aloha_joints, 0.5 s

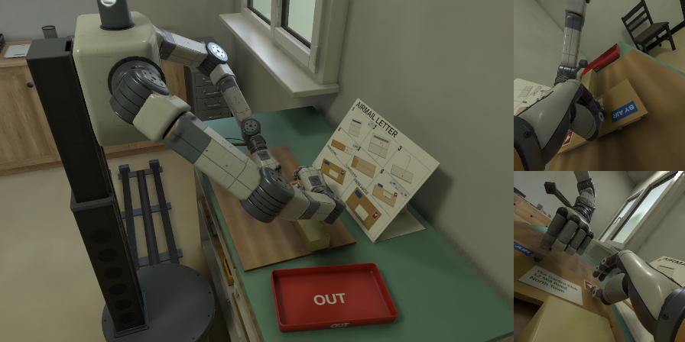R joints 51 35 -90 56 -5 59 54, 535 -91 51, 6 69 -72, 6 72 70, 18, tips 14 30 124, 24 64 125, 7 64 126, -10 40 66, -21 39 60. L joints 63 25 -111 91 -46 6 104, 418 -88 39, 4 -38 -92, -7 92 -38, 0, tips 21 -44 80, 19 -40 122, 7 -44 74, -10 -40 66, -23 -38 59. Torso joints 791. Base. Camera 58 -1005 854, 27 76 -60, 95 -32 2
[1.100, 0.433, -1.933, 1.594, -0.810, 0.099, 1.817, 0.00, 0.021, -0.044, 0.080, 0.019, -0.040, 0.122, 0.007, -0.044, 0.074, -0.010, -0.040, 0.066, -0.023, -0.038, 0.059, 0.893, 0.605, -1.572, 0.986, -0.080, 1.032, 0.934, 0.19, 0.014, 0.030, 0.124, 0.024, 0.064, 0.125, 0.007, 0.064, 0.126, -0.010, 0.040, 0.066, -0.021, 0.039, 0.060, 0.791, 0.000, 0.000, 0.000]

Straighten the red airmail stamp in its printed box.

[1.091, 0.433, -1.930, 1.584, -0.812, 0.105, 1.812, 0.00, 0.021, -0.044, 0.080, 0.018, -0.040, 0.121, 0.007, -0.044, 0.074, -0.010, -0.040, 0.066, -0.023, -0.038, 0.059, 0.893, 0.596, -1.572, 0.981, -0.080, 1.028, 0.935, 0.21, 0.016, 0.029, 0.124, 0.024, 0.064, 0.125, 0.007, 0.064, 0.126, -0.010, 0.040, 0.066, -0.021, 0.039, 0.060, 0.791, 0.000, 0.000, 0.000]
